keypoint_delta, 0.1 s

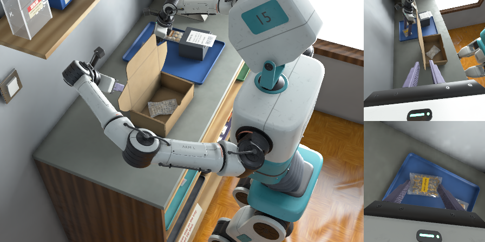R -158 1438 1603, -40 91 4, 10 0 99, 96. L -238 1177 1129, 29 78 56, 89 0 -46, 34. Base. Camera 2309, -1 77 64, 100 1 0

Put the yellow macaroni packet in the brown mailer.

R500500500501500513499500486 B500500500
